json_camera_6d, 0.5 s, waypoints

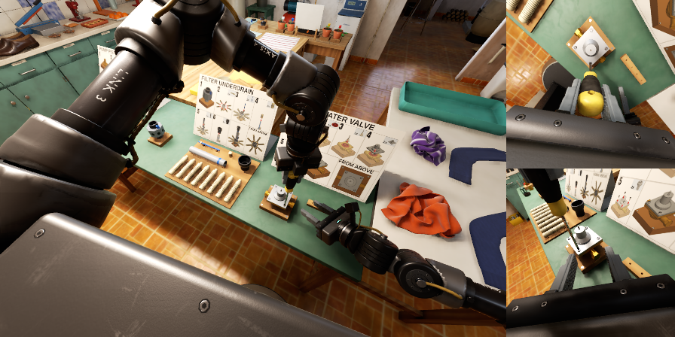R 189 131 625, -50 -33 80, 83 -43 34, 46. L 115 32 576, 0 62 78, 100 -8 6, 33. Base. Camera 705, 0 -62 -79
{"right": {"position": [0.189, 0.131, 0.625], "rotation": [-0.233, -0.838, -0.494, 0.834, -0.433, 0.342], "gripper": 0.046}, "left": {"position": [0.115, 0.032, 0.576], "rotation": [-0.098, -0.781, 0.617, 0.995, -0.077, 0.060], "gripper": 0.033}, "base": [0.000, 0.000, 0.000]}

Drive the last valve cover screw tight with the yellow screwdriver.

{"right": {"position": [0.189, 0.131, 0.625], "rotation": [-0.233, -0.838, -0.493, 0.834, -0.433, 0.342], "gripper": 0.046}, "left": {"position": [0.117, 0.035, 0.576], "rotation": [0.870, -0.388, 0.303, 0.493, 0.686, -0.535], "gripper": 0.000}, "base": [0.000, 0.000, 0.000]}
